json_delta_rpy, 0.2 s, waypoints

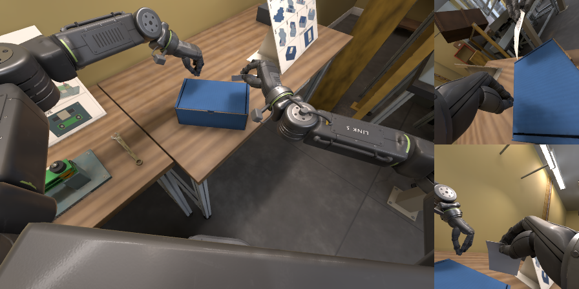R 554 -27 204, 63 60 -49, 63 -3 77, 0, tips 12 34 104, 19 43 105, 5 45 105, -8 35 50, -18 34 45. L 646 131 132, 12 -10 -99, -41 90 -14, 0, tips 12 -37 103, 16 -43 106, 4 -41 105, -11 -42 102, -23 -44 92. Base. Head 6 57. Camera 124 7 511, 53 5 -84, 10 -99 0

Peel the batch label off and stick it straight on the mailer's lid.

{"right": {"position": {"x": 7.2, "y": 49.0, "z": -20.4}, "rotation": {"roll": -0.2, "pitch": -9.0, "yaw": 1.0}, "thumb": {"thumb_x": 0.9, "thumb_y": 5.6, "thumb_z": -1.6}, "index": {"index_x": -0.7, "index_y": -3.6, "index_z": -1.4}, "middle": {"middle_x": -0.1, "middle_y": -1.8, "middle_z": -0.7}, "ring": {"ring_x": -0.1, "ring_y": 0.1, "ring_z": 0.0}, "little": {"little_x": 0.1, "little_y": 0.0, "little_z": -0.1}}, "left": {"position": {"x": -0.1, "y": 0.1, "z": 0.1}, "thumb": {"thumb_x": 0.8, "thumb_y": -0.4, "thumb_z": -1.2}, "index": {"index_x": 1.1, "index_y": 3.5, "index_z": -1.1}, "middle": {"middle_x": -0.9, "middle_y": 0.2, "middle_z": -0.3}, "ring": {"ring_x": 0.0, "ring_y": 0.1, "ring_z": 0.0}, "little": {"little_x": 0.1, "little_y": 0.0, "little_z": 0.0}}, "base": {"forward": 0.0, "left": 0.2, "turn_left": 0.0}}
